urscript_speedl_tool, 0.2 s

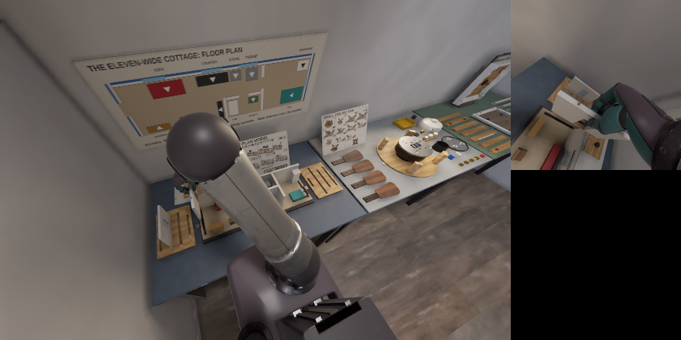R -273 612 379, 1 100 5, -94 3 -35, 6, tips 13 33 126, 20 55 125, 3 54 124, -10 40 66, -21 39 60. Base. Camera 943, 0 78 62, 100 0 0

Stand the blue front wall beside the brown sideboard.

speedl(in_tool([0.011, 0.114, 0.180, 0.00, 0.01, -0.03]), a=5)
rq_move(255)
set_thumb([0.000, 0.000, 0.000])
set_index([0.000, 0.000, 0.000])
set_middle([0.000, 0.000, 0.000])
set_ring([0.000, 0.000, 0.000])
set_little([0.000, 0.000, 0.000])
set_base([0.000, 0.000, 0.00])
